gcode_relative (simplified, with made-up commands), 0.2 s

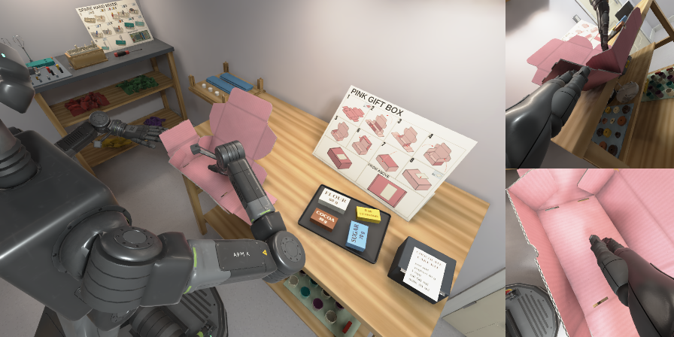R 389 -31 849, -42 10 -90, 80 51 -32, 29, tips 55 104 74, 26 143 97, 4 154 102, -18 145 98, -40 122 85. L 404 310 846, 32 -36 -88, -38 80 -47, 29, tips 56 -104 74, 26 -142 98, 4 -153 102, -18 -145 98, -40 -123 85. Base. Camera 12 -473 1530, 56 41 -72, 58 -81 0

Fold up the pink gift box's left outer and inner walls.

T1 G91 G1 X0.0 Y0.0 Z0.0 A0.0 B0.0 C0.0 S14.4
T2 G91 G1 X0.5 Y-11.4 Z21.3 A-2.3 B4.2 C-3.4 S29.9
